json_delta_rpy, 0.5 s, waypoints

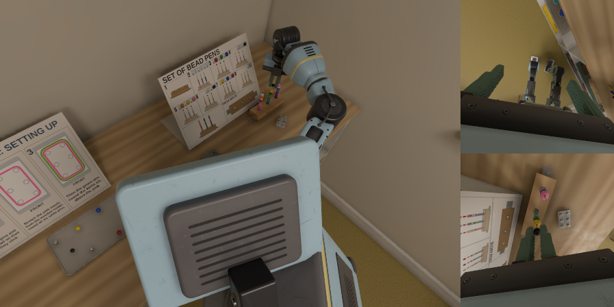R 22 -813 938, 0 0 -100, -97 23 0, 11. L 339 135 1044, 0 0 -100, 0 -100 0, 110. Base. Camera 217 66 1741, -4 -55 -83, -100 -5 8

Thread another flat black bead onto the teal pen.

{"right": {"position": {"x": 0.4, "y": -0.8, "z": -14.3}, "grip": 0.00}}
